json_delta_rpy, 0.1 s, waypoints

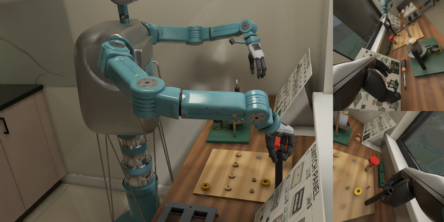R 558 -451 149, 0 0 -100, 80 60 0, 14, tips 15 31 124, 24 61 126, 6 60 125. L 587 190 203, 0 0 -100, -33 94 0, 58, tips 15 -10 125, 24 -83 125, 7 -83 126. Base. Camera 380 -1303 680, -14 91 -39, 99 10 -12

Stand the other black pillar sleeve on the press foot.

{"right": {"position": {"x": 0.0, "y": 0.1, "z": -0.2}, "rotation": {"roll": 0.0, "pitch": 0.1, "yaw": 0.6}, "grip": 0.00, "thumb": {"thumb_x": 0.8, "thumb_y": 13.1, "thumb_z": -4.2}, "index": {"index_x": -0.8, "index_y": -5.9, "index_z": -2.3}, "middle": {"middle_x": 0.0, "middle_y": -5.2, "middle_z": -2.5}}, "left": {"position": {"x": 0.3, "y": -0.6, "z": -0.1}, "rotation": {"roll": 0.0, "pitch": 0.1, "yaw": 0.8}, "thumb": {"thumb_x": -0.2, "thumb_y": 0.3, "thumb_z": 0.0}, "index": {"index_x": -0.1, "index_y": 0.4, "index_z": -0.1}, "middle": {"middle_x": 0.0, "middle_y": -0.2, "middle_z": 0.0}}, "base": {"forward": 0.5, "left": 0.3, "turn_left": 0.0}}
